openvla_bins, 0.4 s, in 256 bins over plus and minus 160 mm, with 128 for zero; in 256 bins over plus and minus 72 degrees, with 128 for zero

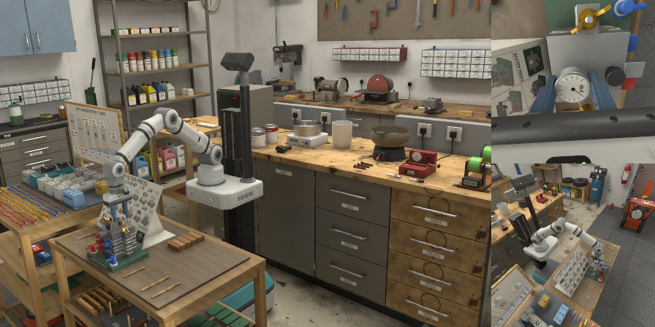R -546 236 1946, 4 96 29, -67 25 -70, 42. Base. Camera 954, -5 -96 -29

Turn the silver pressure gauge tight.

128 128 128 132 208 153 76 128 128 128
